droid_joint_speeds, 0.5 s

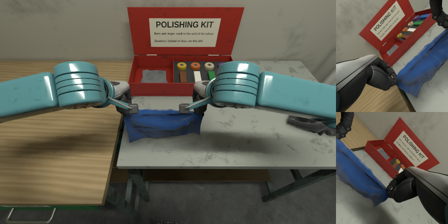R joints 75 34 -75 126 39 -96 78, 454 -92 967, 0 0 -100, 100 7 0, 0, tips 15 44 122, 22 57 125, 4 57 124. L joints 75 42 -74 129 41 -93 76, 453 128 968, 0 0 -100, -100 6 0, 0, tips 17 -44 122, 21 -57 125, 4 -55 124. Torso joints 304. Base. Head 0 52. Camera 145 0 1353, 62 0 -78, 0 -100 0

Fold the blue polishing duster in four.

[-0.11, 0.00, -0.08, -0.10, -0.16, 0.14, -0.02, 1.00, 0.000, 0.000, 0.000, 0.000, 0.000, 0.000, 0.000, 0.000, 0.000, -0.08, 0.00, -0.12, -0.11, -0.15, 0.16, 0.00, 1.00, 0.000, 0.000, 0.000, 0.000, 0.000, 0.000, 0.000, 0.000, 0.000, 0.000, 0.000, 0.000, 0.000, 0.00, 0.00]
